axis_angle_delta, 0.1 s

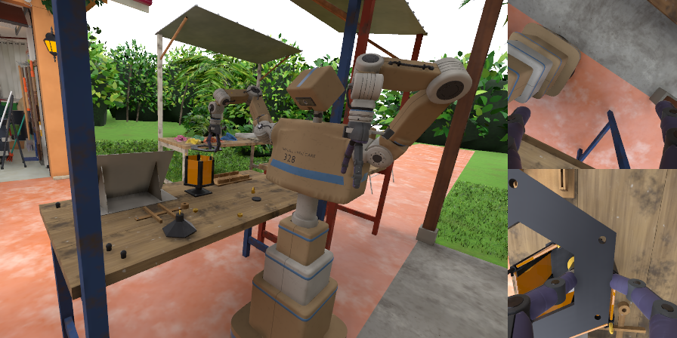R 121 -585 269, 0 -6 -100, 1 100 -6, 31, tips 0 -23 145, 0 24 146. L 315 284 359, 0 0 -100, 82 57 0, 126, tips 0 75 146, 0 -74 147. Base. Camera 978 525 515, -72 -65 -24, -69 72 9

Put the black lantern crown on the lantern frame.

right position: 0.0 -0.1 0.1; rotation: -0.90 -0.43 0.01 0.4; gripper: 1.6; thumb: 0.0 3.3 -1.6; index: 0.0 -4.7 -2.8
left position: 0.0 0.0 0.0; rotation: -0.66 0.75 -0.03 0.1; thumb: 0.0 0.0 0.0
base: 0.0 0.0 0.0
